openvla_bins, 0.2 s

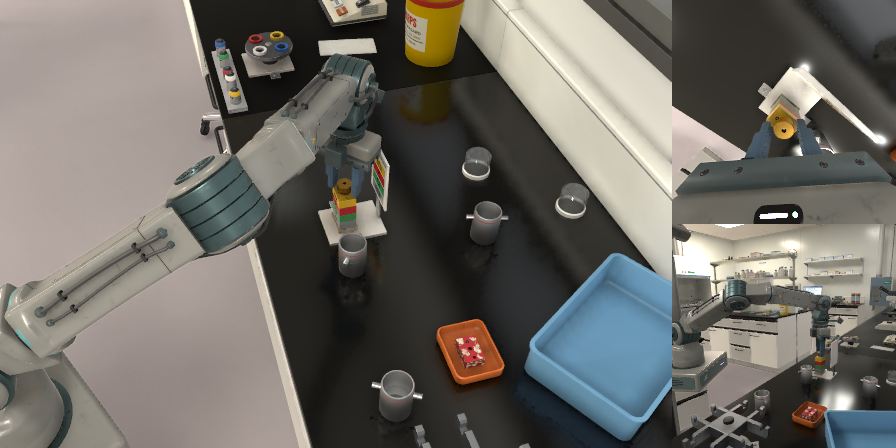R 15 -71 1218, -1 68 74, 87 37 -32, 36. Camera 937, -1 -69 -72

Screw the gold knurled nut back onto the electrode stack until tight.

128 128 128 128 128 128 84
